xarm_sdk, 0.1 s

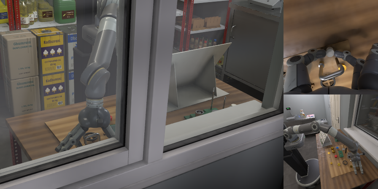R 744 -424 845, 21 -12 -97, -32 -95 5, 21, tips 0 -26 157, 30 124 158, 0 19 160, -30 124 158. Base. Camera 1800 -945 1641, -75 51 -43, 54 84 6
arm.set_servo_cartesian([744.4, -424.2, 845.0, 177.2, -13.7, -18.0])
arm.set_gripper_position(120)
arm.move_thumb(0.0, -25.5, 157.3)
arm.move_index(30.3, 123.8, 157.9)
arm.move_middle(0.0, 19.2, 159.6)
arm.move_ring(-30.3, 123.6, 158.0)
base.move(0.0, 0.0, 0.0)

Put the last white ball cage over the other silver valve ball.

arm.set_servo_cartesian([744.4, -424.3, 849.3, 177.2, -13.7, -18.0])
arm.set_gripper_position(32)
arm.move_thumb(0.0, -22.0, 156.1)
arm.move_index(30.3, 114.0, 165.7)
arm.move_middle(0.0, 12.8, 156.7)
arm.move_ring(-30.3, 115.3, 165.3)
